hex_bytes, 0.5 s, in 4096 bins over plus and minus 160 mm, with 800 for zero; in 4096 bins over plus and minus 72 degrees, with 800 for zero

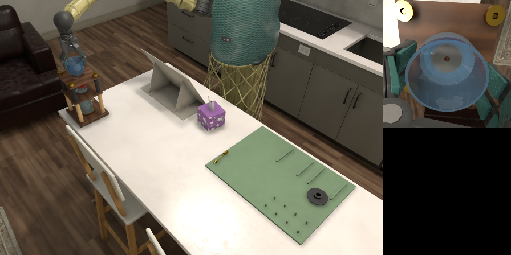R -593 915 1481, 0 100 -1, -90 0 -45, 85. Base. Camera 1250, 0 67 74, 100 -1 0

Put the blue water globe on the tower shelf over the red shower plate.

802809903800800800535800800800
